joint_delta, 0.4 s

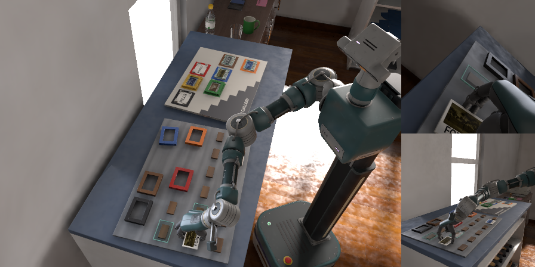R joints 73 -3 -86 59 36 -89 96, 650 98 27, -1 -1 -100, 84 -54 0, 49, tips 15 13 124, 24 76 125, 7 77 125, -9 41 57, -21 40 52. Torso joints 714. Base. Camera 792 577 1144, -22 -62 -75, -95 32 1

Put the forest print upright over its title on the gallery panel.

R520544520578512454499486t501516498i499491498m500492498r499501499l500501499 B500500500
